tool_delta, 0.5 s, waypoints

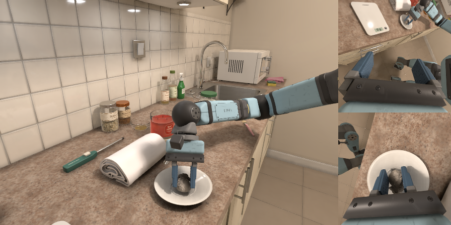R 38 338 408, -4 85 -53, -100 0 8, 33. L 14 115 -78, -8 58 81, 87 -36 34, 94. Camera 372, 0 35 94, 100 0 0

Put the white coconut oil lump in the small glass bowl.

R517506454500501501499 L500500500
